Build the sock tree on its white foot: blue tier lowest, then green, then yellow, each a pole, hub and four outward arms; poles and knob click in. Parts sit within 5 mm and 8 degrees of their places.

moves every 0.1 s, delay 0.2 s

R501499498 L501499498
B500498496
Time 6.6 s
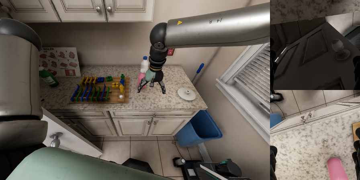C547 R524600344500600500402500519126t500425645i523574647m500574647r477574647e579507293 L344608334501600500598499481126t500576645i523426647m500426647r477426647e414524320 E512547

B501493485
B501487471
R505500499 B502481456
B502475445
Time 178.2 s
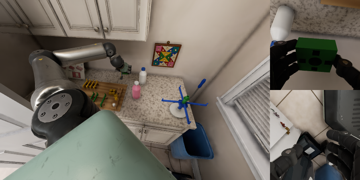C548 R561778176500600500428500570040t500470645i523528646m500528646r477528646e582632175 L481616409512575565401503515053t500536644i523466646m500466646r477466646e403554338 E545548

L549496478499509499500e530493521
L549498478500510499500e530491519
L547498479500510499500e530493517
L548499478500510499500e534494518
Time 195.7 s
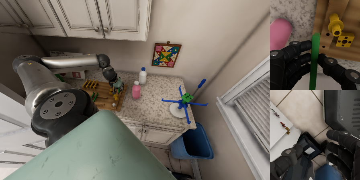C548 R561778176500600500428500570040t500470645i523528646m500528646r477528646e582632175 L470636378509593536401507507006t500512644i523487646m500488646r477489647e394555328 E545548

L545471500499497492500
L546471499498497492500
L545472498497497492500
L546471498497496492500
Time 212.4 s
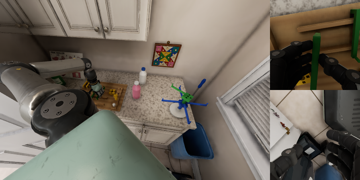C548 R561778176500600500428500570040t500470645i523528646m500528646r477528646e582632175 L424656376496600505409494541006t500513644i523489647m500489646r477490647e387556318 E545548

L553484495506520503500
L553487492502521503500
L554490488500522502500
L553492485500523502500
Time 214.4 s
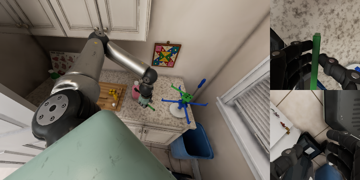C548 R561778176500600500428499570040t500470645i523528646m500528646r477528646e581632175 L522644345509596526575476562006t500513644i523489647m500489646r477490647e457544361 E545548

L535489494502529506500
L536487495502528506500
L538485496501528508500e534485491
L540483497499528509500
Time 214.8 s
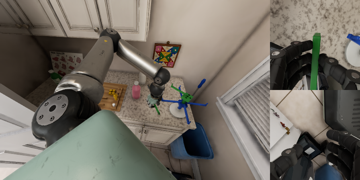C548 R561778176500600500428499570040t500470645i523528646m500528646r477528646e581632175 L537640343512596525596482523006t500513644i523489647m500489646r477490647e471541360 E545548

L542481498498528510500
L542480500497528510500
L542480500497528510500e539478479
L542479501497528508500e540475474
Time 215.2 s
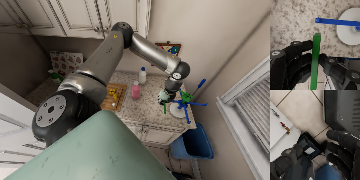C548 R561778176500600500428499570040t500470645i523528646m500528646r477528646e581632175 L555633342508598519598496481006t500513644i523489647m500489646r477490647e486534356 E545548

L544477501497530507500
L541480500498529506500
L536485500499525503500
L530490501499522501500i500515493
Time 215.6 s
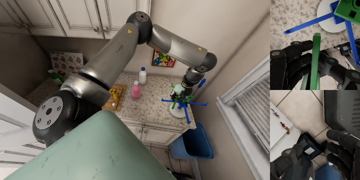C548 R560778176500600500428499570040t500470645i523528646m500528646r477528646e581632175 L574624342502599513581506442006t500513644i523489647m500489646r477490647e503525346 E545548

L518497501500515500500
L508503501500508500500
L501504500
L499501500
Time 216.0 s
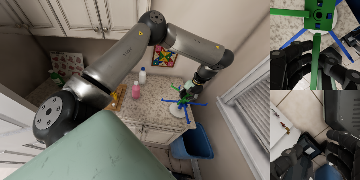C548 R560778176500600500428499570040t500470645i523528646m500528646r477528646e581632175 L585621342503599511561507421006t500513644i523489646m500489646r477490647e512524338 E545548

hold
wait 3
L497500500
L496500501
hold
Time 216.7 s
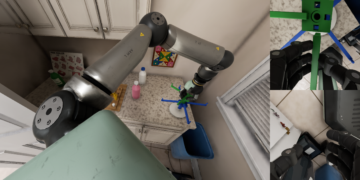C548 R560778176500600500428499570040t500470645i523528646m500528646r477528646e581632175 L586622342503599511561507421006t500513644i523489646m500489646r477490647e514525338 E545548

L497499500
hold
hold
L499499500
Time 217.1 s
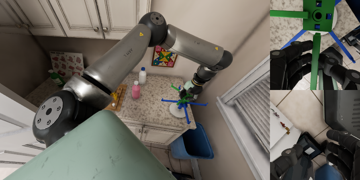C548 R560778176500600500428499570040t500470645i523528646m500528646r477528646e581632175 L585622342503599511561507421006t500513644i523489646m500489646r477490647e513525338 E545548

L500500502501500500500
L501501503
L502502503501500501500
L502502503
L502502503500499500500
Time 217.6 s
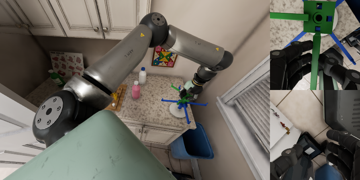C548 R560778176500600500428499570040t500470645i523528646m500528646r477528646e581632175 L586622343503599512561508421006t500513644i523489646m500489646r477490647e514525338 E545548

L501502502500499500500
L501503502501499501500
L500503502
L499504501
